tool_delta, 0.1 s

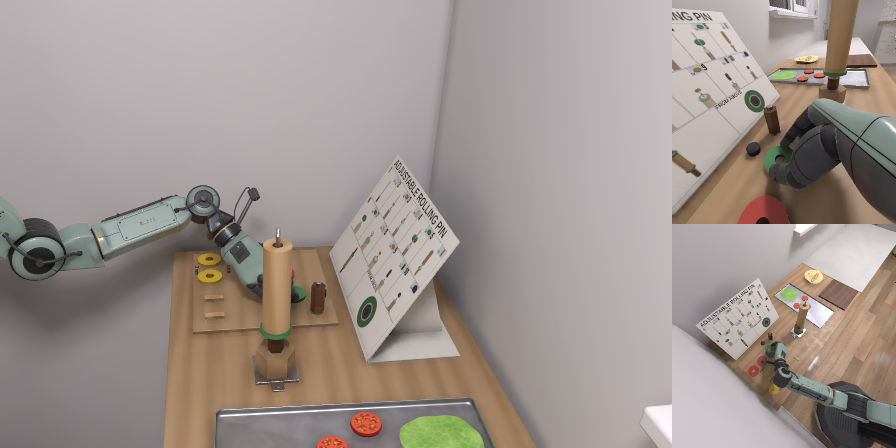R -53 812 1249, 64 75 20, 30 0 -95, 19, tips 20 28 149, 20 81 150, 8 51 86, -13 48 77. Camera 1643, 3 46 89, 100 -6 0

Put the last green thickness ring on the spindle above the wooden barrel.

R499500501500500500485t500512498i501488497m500500496r500500497
